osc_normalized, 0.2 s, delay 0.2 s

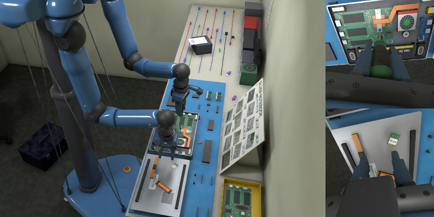R 436 -249 110, 0 0 -100, 100 -1 0, 44. L 457 -4 167, 0 0 -100, -28 -96 0, 30. Base. Camera 624 -1194 1259, -15 73 -67, 98 20 -1

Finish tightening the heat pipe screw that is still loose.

[0.000, 0.000, 0.000, 0.000, 0.000, 0.000, 0.05, 0.004, -0.005, 0.011, -0.002, 0.000, 0.481, 0.57, 0.000, 0.000, 0.000]
